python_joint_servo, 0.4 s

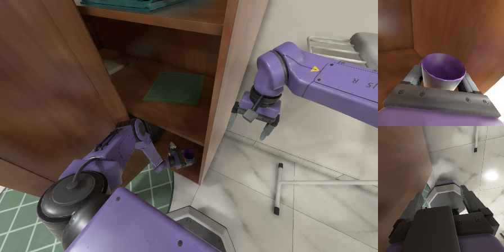R joints 125 16 75 90 90 106 -146, 458 0 672, 0 0 -100, 0 -100 0, 94. L joints 70 31 20 77 131 -87 19, 494 211 246, 75 -64 -14, -65 -76 0, 73. Torso joints 305. Camera 119 36 1018, 57 30 -76, 47 -88 0
right.servo_j([2.187, 0.287, 1.311, 1.563, 1.576, 1.844, -2.542])
right.gripper.move(0.094)
left.servo_j([1.223, 0.537, 0.356, 1.336, 2.294, -1.526, 0.339])
left.gripper.move(0.073)
torso.move(0.305)

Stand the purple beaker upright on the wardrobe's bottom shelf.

right.servo_j([2.186, 0.287, 1.310, 1.564, 1.576, 1.842, -2.541])
left.servo_j([0.913, 0.392, 0.460, 0.877, 2.377, -1.496, 0.464])
left.gripper.move(0.067)
torso.move(0.306)
